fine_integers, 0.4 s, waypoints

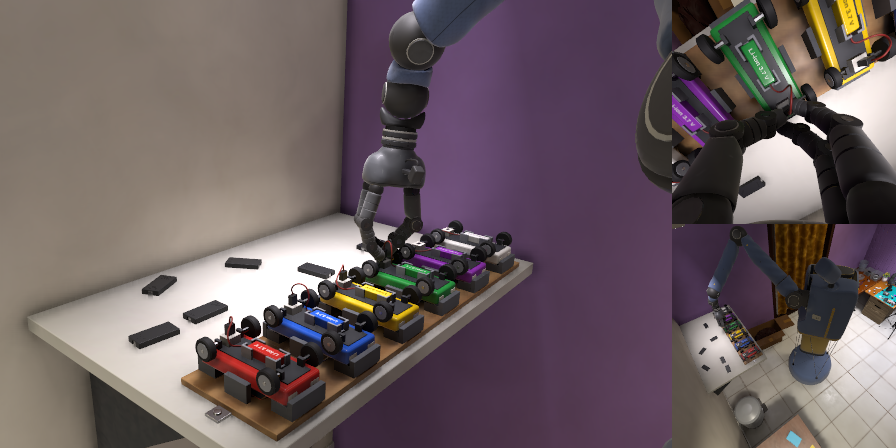R 234 -843 882, 9 10 -99, 96 27 11, 0, tips 0 -7 174, 15 15 179, -15 0 174. Base. Camera 356 109 1231, -4 -95 -31, -100 3 3
23388,-84259,88217,18788,24988,2073,0,0,-685,17397,1517,1546,17880,-1517,-6,17387,0,0,0

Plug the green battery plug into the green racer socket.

23394,-84059,88017,18811,25019,1946,3,0,2214,15562,1517,-1627,16411,-1517,-1534,16542,2,-2,6
